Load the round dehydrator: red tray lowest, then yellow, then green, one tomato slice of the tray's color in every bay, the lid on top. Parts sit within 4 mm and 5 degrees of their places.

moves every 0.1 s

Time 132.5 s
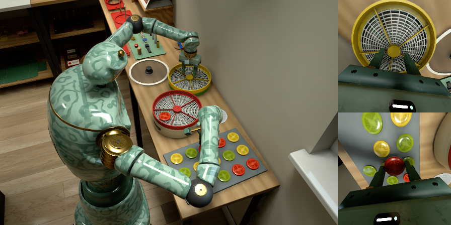C549 R537759424500600500461500592054e525721355 L527765549500600500412500548054e457695564

R490481551501511500500e518483547
R491481552500511500500e515480549
R491482552501510500500e511482550
R490486553501510500500e507485551
R490492554501511500500e503488551
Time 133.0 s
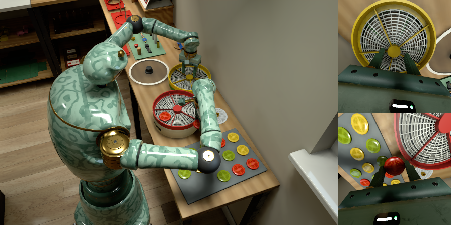C549 R533750452500600500479500598054e532711381 L527765549500600500412500548054e457695564

R490497554501511500500e499492552
R491501551501510500500e496497549
R492504545501509500500e493500543
R494505535501507500500e493502532
R495503524501504500500e495502521
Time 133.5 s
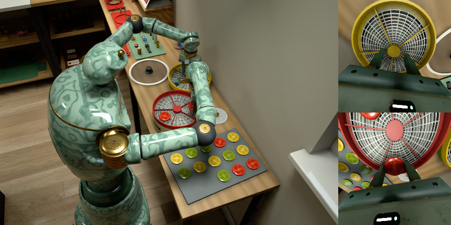C549 R528751476500600499496501600054e530708404 L527764549500600500412500548054e457695564

R498502511501502500500
hold
hold
hold
hold
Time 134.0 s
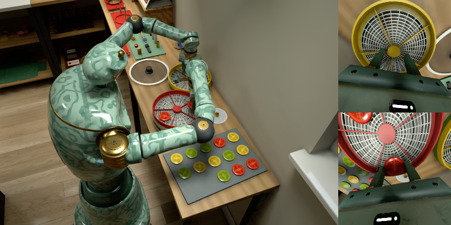C549 R528751479500600500498500600054e529709407 L527764549500600500412500548054e457695564

hold
R499508499
R498517498
R499520498
R499517499
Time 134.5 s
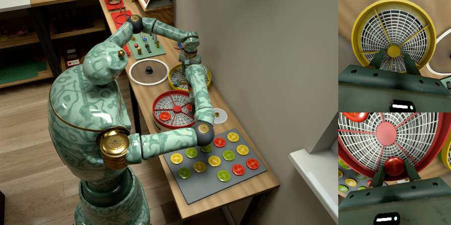C549 R528758478500600500498500600054e529713406 L527765549500600500412500548054e457695564

R499510500
R499504500500500500507
hold
hold
hold
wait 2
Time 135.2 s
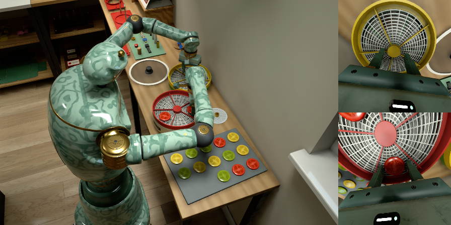C549 R527760479500600500498500600061e529715406 L527765549500600500412500548054e457695564

R500490499
R501481498500499500500
R505477494e501488495
R511481487500498500500
R521488478500496500500
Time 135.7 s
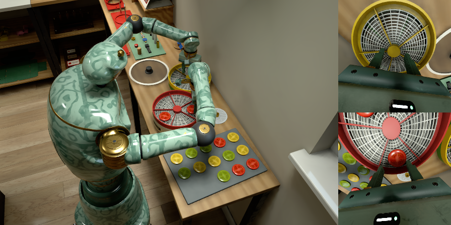C549 R531751475500600500496500600061e530710404 L527765549500600500412500548054e457695564

R529495470500495500500
R534501465500495500500
R536505462500494499500e503513468
R537509461500493499500e502517470
R537512461500493500500e500517472
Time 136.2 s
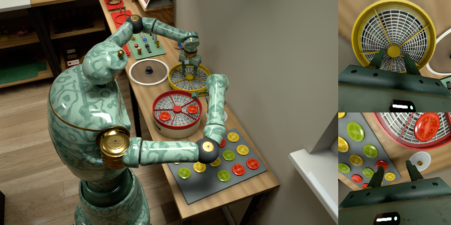C549 R549754456500600501484499599061e532714389 L527765549500600500412500548054e457695564

R538514462500494500500e499516475
R537514462500494499500e498516479
R536515462499494499500
R536515463499494499500
R537516462500494499500
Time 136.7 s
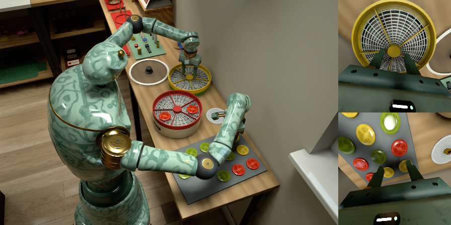C549 R568761437499600500473500596061e530722378 L527764549500600500412500548054e457695564

R537516462500493499500
R537515462500493499500
R536514464500494499500
R534513466500495499500
R530512470500495499500
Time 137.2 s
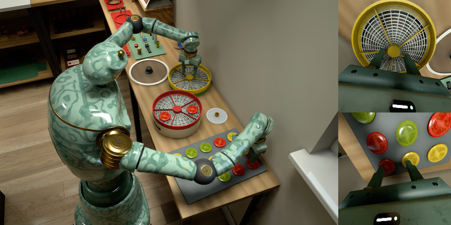C549 R587769418499600501463499593061e529727375 L527765549500600500412500548054e457695564

R523509477500496499500
R516506485500497499500
R508502493
hold
hold
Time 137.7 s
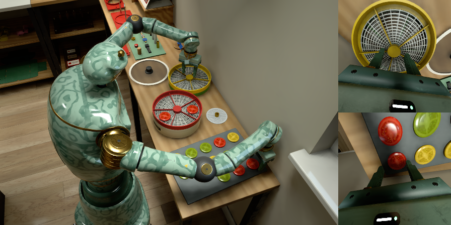C549 R593772412499600501459499591061e530726377 L527765549500600500412500548054e457695564

hold
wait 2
R497505503
R495511505499500499500
R496514504
R498512502
